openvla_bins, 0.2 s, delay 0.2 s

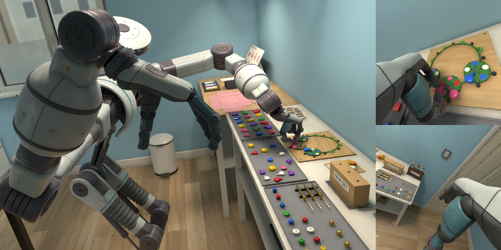R -21 29 598, 14 92 37, 98 -7 -19, 119, tips 21 -14 152, 30 130 154, 6 130 155. L 491 76 1417, 14 92 38, -85 30 -42, 6, tips 24 -38 133, 27 -74 135, 9 -55 79. Camera 1546, -13 -92 -37

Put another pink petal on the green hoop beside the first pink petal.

128 128 128 128 128 128 255 128 128 128 128 128 128 128 128 128 128 130 129 128 128 129 0 128 128 128 128 128 128 128 128 128
